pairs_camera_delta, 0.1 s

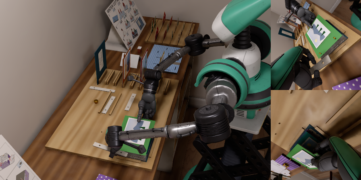R 16 137 1547, -27 69 -67, 3 70 72, 1, tips 14 39 124, 23 55 125, 6 55 125, -10 43 56, -22 41 51. L -84 241 1372, -30 71 63, -26 58 -77, 9, tips 17 -30 106, 18 -62 108, 6 -45 65, -10 -42 58, -22 -41 53. Base. Camera 1923, 0 -80 -60

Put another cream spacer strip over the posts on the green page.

R: position x=+0 y=+7 z=+4 rotation rx=+6.0 ry=+1.2 rz=-1.6 thumb thumb_x=+0 thumb_y=-1 thumb_z=+0 index index_x=+0 index_y=+1 index_z=+0 middle middle_x=+0 middle_y=+1 middle_z=+0 ring ring_x=+0 ring_y=-1 ring_z=+0 little little_x=+0 little_y=+0 little_z=+0 | L: grip=-3 thumb thumb_x=+0 thumb_y=-1 thumb_z=+0 index index_x=+0 index_y=+5 index_z=-3 middle middle_x=+0 middle_y=+0 middle_z=+1 ring ring_x=+0 ring_y=+0 ring_z=+1 little little_x=+0 little_y=+0 little_z=+0 | base forward=+0 left=+0 turn_left=+0.0
